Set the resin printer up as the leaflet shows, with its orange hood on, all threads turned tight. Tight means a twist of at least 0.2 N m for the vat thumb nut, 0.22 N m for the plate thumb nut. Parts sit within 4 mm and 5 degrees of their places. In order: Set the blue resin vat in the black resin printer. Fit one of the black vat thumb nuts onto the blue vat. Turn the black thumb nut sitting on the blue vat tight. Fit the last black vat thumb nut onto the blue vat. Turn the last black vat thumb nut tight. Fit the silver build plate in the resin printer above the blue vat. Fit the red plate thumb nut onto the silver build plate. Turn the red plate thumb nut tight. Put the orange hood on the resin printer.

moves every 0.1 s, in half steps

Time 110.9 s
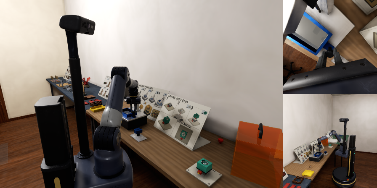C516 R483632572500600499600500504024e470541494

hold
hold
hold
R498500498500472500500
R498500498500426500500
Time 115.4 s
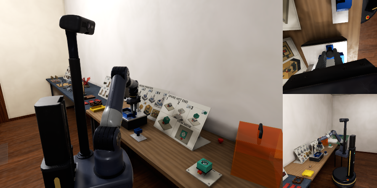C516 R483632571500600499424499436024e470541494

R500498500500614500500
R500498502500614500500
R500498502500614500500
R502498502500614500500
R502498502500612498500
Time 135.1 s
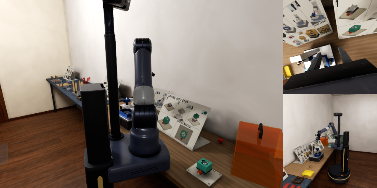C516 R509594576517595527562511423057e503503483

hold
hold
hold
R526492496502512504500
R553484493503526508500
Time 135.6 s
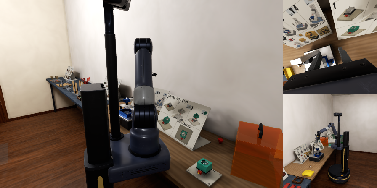C516 R513593576517595527557513419057e504503483

R579478491505540512500
R593476488505550516500
R601476483507560518500
R604476479507566518500
R604478475507572520500
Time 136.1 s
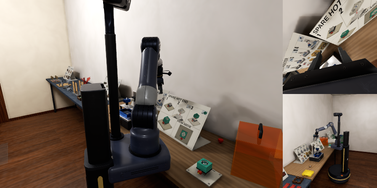C516 R540587572514596523504523403057e514501480

R604482469507576520500
R600486466505578520500
R603490463505584520500
R601494458507586520500
R597496454505586518500
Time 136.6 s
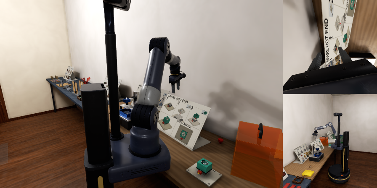C516 R568585562511598519430521432057e525502478

R593498454505586518500
R589504452505586518500
R588508448503588518500
R584512445503588516500
R584518445503588514500
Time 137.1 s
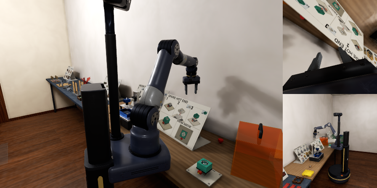C516 R592587549508599514401507508057e537505476

R578522443501586514500
R576526441501588514500
R576532439501590512500
R570540436499588512500
R568548436499588510500
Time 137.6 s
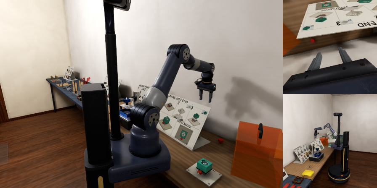C516 R613597533505600508441496580057e549511474

R564556438499586508500
R560564438499586508500
R554572441497582508500
R548578445497578508500
R539586450498576506500
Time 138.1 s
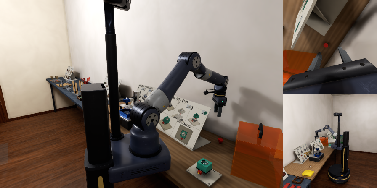C516 R629617517501600503516496599057e563521473

R533590458498572504500
R524594465498564502500
R518598471496558502500
R511590481498544502500
R505576488498528500500
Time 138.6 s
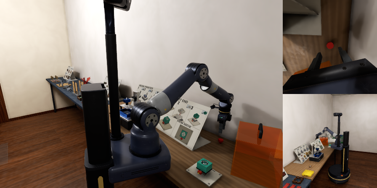C516 R635643510500600500564500577057e574535474

R502556494500514500500
R500538498
R500520498500500498500
R498504498
hold
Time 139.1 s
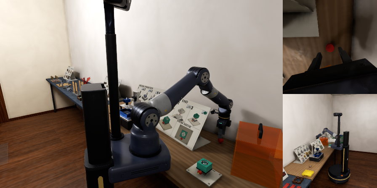C516 R635651509500600500567500574057e576540475

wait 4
R498496500
hold
hold
hold
R500522500
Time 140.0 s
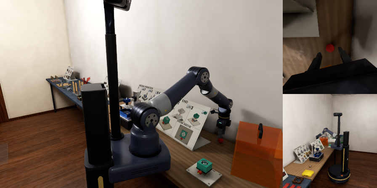C516 R635651510500600500567500574057e576540475

R500544502
R498546502
R498534500
R498518500
hold
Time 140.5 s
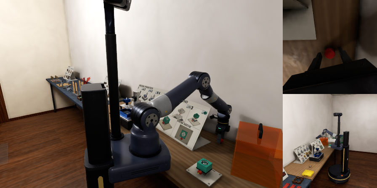C516 R635660510500600500567500574057e579547477

hold
R498498498500500500460
R500498498500500500460
R500498498500500500460
R498498498500500500460
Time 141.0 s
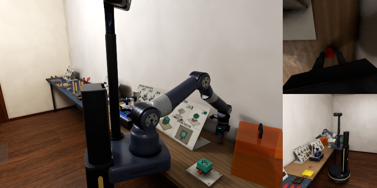C516 R635660510500600500567500574034e579547477

R498498498500500500462
hold
hold
hold
R498464498500494500500
R498428498500486500500
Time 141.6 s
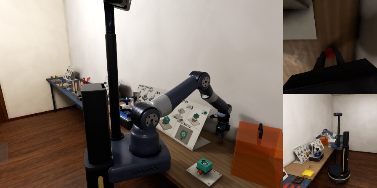C516 R635657510500600500565500576032e578545476

R496404498502472500500
R494392500500458500500
R492390501500452500500
R488390503500448502500
R486390503500444502500
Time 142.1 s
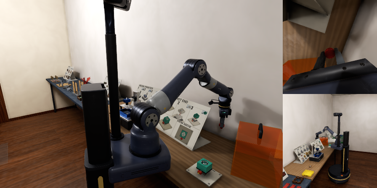C516 R633629511500600500532500595032e570528472

R482390507500442500500
R477390509500438500500
R473392510498434500500
R469396512500434500500
R461396516500432500500
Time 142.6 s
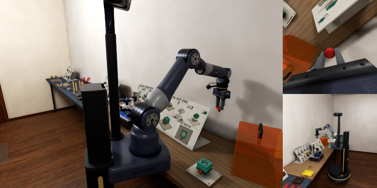C516 R627599514500600500472500596032e559515469

R455402519500430500500
R448404523500426500500
R440412524500426500500
R434418528500426500500
R426424533500422500500
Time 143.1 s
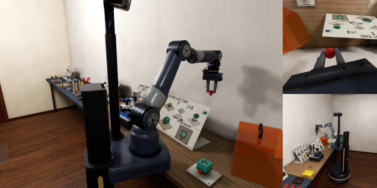C516 R612574521500600500417500556032e546506468

R420434535500422500500
R415444539500422500500
R409452540500420500500
R407462542500420500500
R405468544500418500500
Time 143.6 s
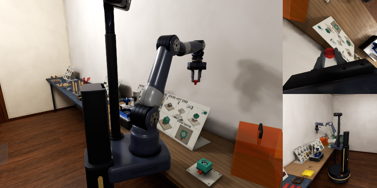C516 R589560533501600500402501483032e533500467

R403476544500418500500
R401482544500420502500
R401488546500420502500
R403494544500420500500
R403498544502420500500
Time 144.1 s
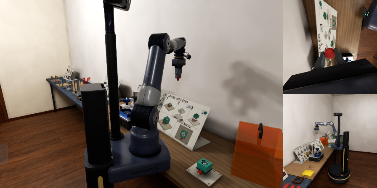C516 R562556546500600499442500418032e523498470

R401498546502420500500
R403500546500424500500
R403504546500424502500
R401508546500424502500
R401510546502424500500
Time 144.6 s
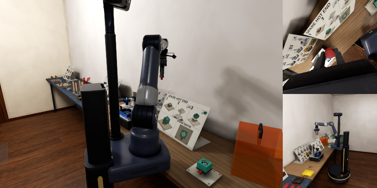C516 R534557559500600499513499401032e515499476

R401510546502426500500
R401512546500428502500
R403516544500432502500
R405520544502434500500
R403524544502436500500
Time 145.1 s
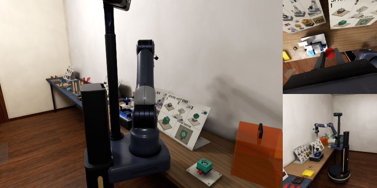C516 R507561572500600500573500432032e506505487

R407528544500440500500
R407532544500442502500
R407538544502444502500
R413544540502448500500
R417554539500452500500
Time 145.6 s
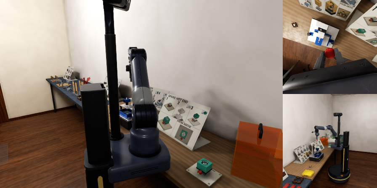C516 R481571584500600500598499479032e495518500

R426568535500460500500
R440576528502470502500
R461578517502484502500
R482572507
R496542502
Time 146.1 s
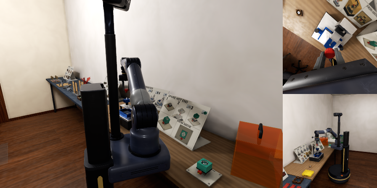C516 R467591591500600500600500503032e488529509

R500512498
hold
hold
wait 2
R504500498
hold
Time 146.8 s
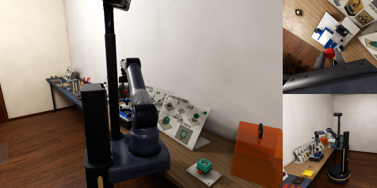C516 R467593591500600500600500502032e488529509

hold
hold
R502514496
R502530496500500498500
R502532496
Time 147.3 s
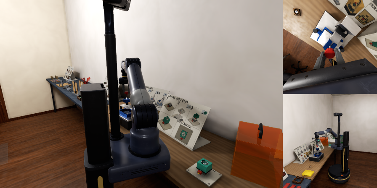C516 R467597591501600500600499502032e488530509

R500524496
R500518496
R500514498
R502512498
R502510498
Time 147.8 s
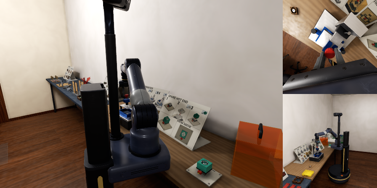C516 R467602591501600500600499502032e487530509

R502510498
R500508498
hold
hold
R502504498500546500500
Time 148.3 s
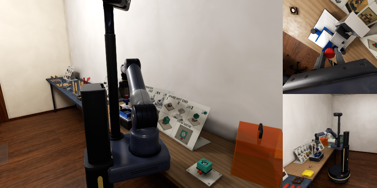C516 R467603591501600500600499498032e487530509

R502504498500592500500
R502504498500610500500
R502504498500612500500
R502504498500612500500
R500504498500610500500
